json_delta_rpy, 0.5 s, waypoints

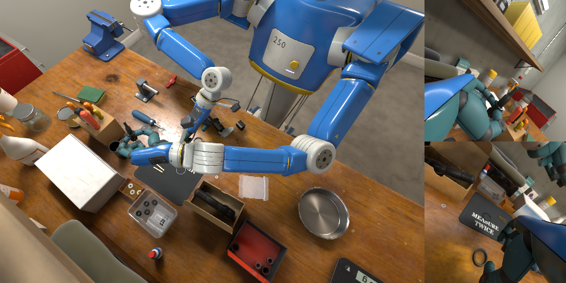R 510 -88 46, 0 0 -100, 99 -17 0, 29, tips 16 17 107, 16 78 108, 6 44 74. L 678 -158 218, -16 -96 -22, -99 17 0, 2, tips 17 -34 106, 19 -57 107, 7 -45 64. Base. Camera 738 168 688, -34 -28 -90, -63 78 0

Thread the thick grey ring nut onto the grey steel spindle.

{"right": {"position": {"x": 0.5, "y": -0.1, "z": -51.8}, "rotation": {"roll": 0.0, "pitch": -0.1, "yaw": 0.1}, "thumb": {"thumb_x": -0.1, "thumb_y": -0.1, "thumb_z": 0.0}, "index": {"index_x": 0.0, "index_y": 0.0, "index_z": -0.1}, "middle": {"middle_x": 0.0, "middle_y": 0.1, "middle_z": -0.3}}, "left": {"position": {"x": -0.2, "y": 0.0, "z": 0.2}, "grip": 0.00, "thumb": {"thumb_x": 0.0, "thumb_y": -2.2, "thumb_z": -1.2}, "index": {"index_x": 0.6, "index_y": 4.3, "index_z": -2.0}, "middle": {"middle_x": 0.0, "middle_y": 0.5, "middle_z": -0.2}}, "base": {"forward": 0.0, "left": 0.1, "turn_left": 0.0}}
